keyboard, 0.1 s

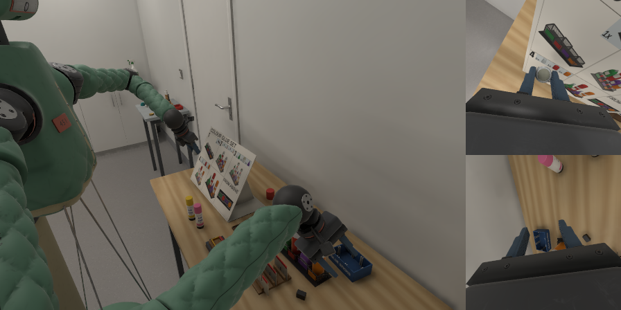R 228 547 502, 58 81 -4, -75 52 -40, 60. L -221 569 1246, 31 90 31, 72 0 -70, 30. Base. Camera 756, -3 44 90, 100 7 0

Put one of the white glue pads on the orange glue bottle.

L> d13 r3 s24 e2 x2
